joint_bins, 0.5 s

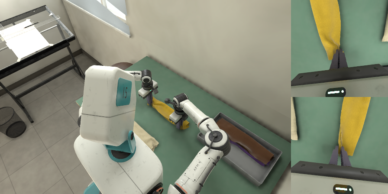R joints 99 -2 -109 74 -78 74 -19, 477 59 25, 5 0 -100, 100 4 5, 11. L joints 93 60 -100 101 88 -81 -47, 474 322 22, 5 1 -100, -100 -4 -5, 3. Torso joints 270. Base. Camera -27 -308 1025, 39 52 -76, 75 -66 -7

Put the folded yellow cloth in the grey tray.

133 126 132 120 131 134 121 16 139 126 129 124 134 121 126 7 130 128 128 128
